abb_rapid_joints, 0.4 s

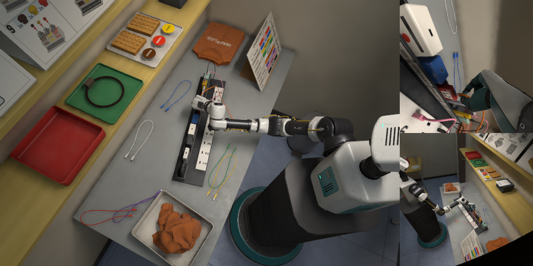R joints 14 30 77 -18 -60 6, 477 -590 131, -16 -67 -72, 97 -26 2, 0, tips 16 40 124, 17 57 126, 7 45 63, -10 43 56, -22 42 51. Torso joints 441. Base. Camera 562 215 1352, -5 -45 -89, -100 7 2
MoveAbsJ [14.5,30.4,77.3,-18.0,-60.4,5.6], vmax, fine, tool0;
g_MoveTo 0.0;
Set_thumb [15.6,39.5,123.7];
Set_index [16.6,56.6,125.7];
Set_middle [6.8,45.4,62.9];
Set_ring [-9.8,42.5,56.2];
Set_little [-21.7,41.8,51.0];
Set_torso [441.3];
Set_base [0.0,0.0,0.0];

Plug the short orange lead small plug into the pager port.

MoveAbsJ [14.7,30.0,76.3,-18.4,-59.6,5.8], vmax, fine, tool0;
Set_thumb [16.7,49.3,120.7];
Set_index [18.0,46.2,122.4];
Set_middle [6.8,45.4,62.7];
Set_ring [-9.9,42.8,56.7];
Set_little [-21.4,41.8,50.9];
